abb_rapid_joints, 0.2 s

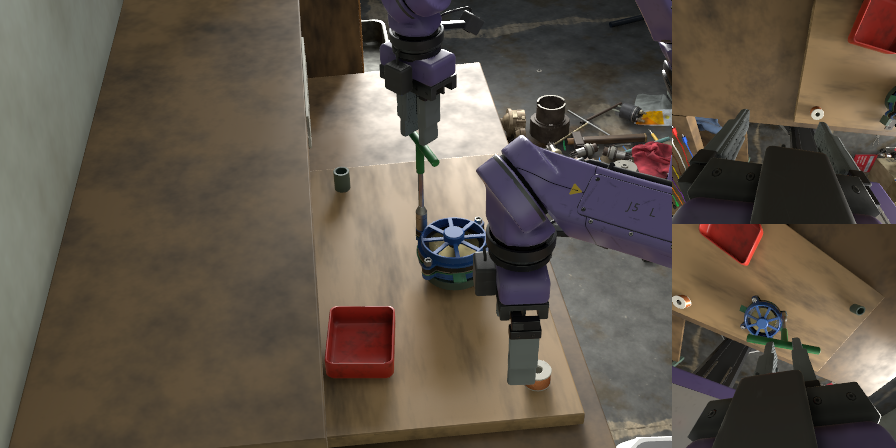R joints 156 10 35 84 9 -98 20, 495 -106 245, 0 0 -100, 68 -73 0, 24. L joints 170 47 30 114 -14 -103 70, 410 261 206, 0 0 -100, 0 -100 0, 94. Torso joints 606. Base. Camera 538 1027 982, 6 -78 -62, -100 -1 -7
T_ROB_R: MoveAbsJ [156.3,9.9,34.5,84.0,8.7,-97.9,19.7], vmax, fine, tool0;
T_ROB_R: g_MoveTo 24.2;
T_ROB_L: MoveAbsJ [169.5,47.5,30.5,114.1,-13.8,-103.4,70.2], vmax, fine, tool0;
T_ROB_L: g_MoveTo 94.0;
Set_torso [606.0];
Set_base [0.0,0.0,0.0];

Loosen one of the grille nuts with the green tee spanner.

T_ROB_R: MoveAbsJ [160.5,2.9,26.1,84.3,17.6,-95.2,45.7], vmax, fine, tool0;
Set_base [-0.2,0.0,0.0];
